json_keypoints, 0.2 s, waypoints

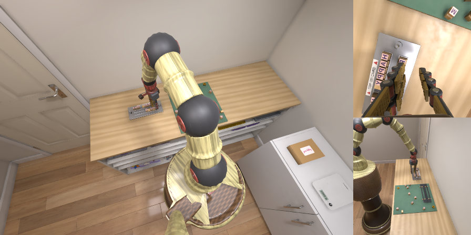R 601 -99 100, -2 0 -100, -100 3 2, 28. Base. Camera 31 151 1015, 38 -30 -88, -62 -79 0
{"arm": {"points": [603.1, -99.7, 220.1, 625.0, -100.0, 99.7, 576.6, -98.7, 100.6]}, "base": [0.0, 0.0, 0.000]}

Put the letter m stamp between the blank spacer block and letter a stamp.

{"arm": {"points": [558.0, -152.7, 219.4, 578.7, -145.7, 98.9, 532.5, -160.2, 99.9]}, "base": [0.1, 0.0, 0.000]}
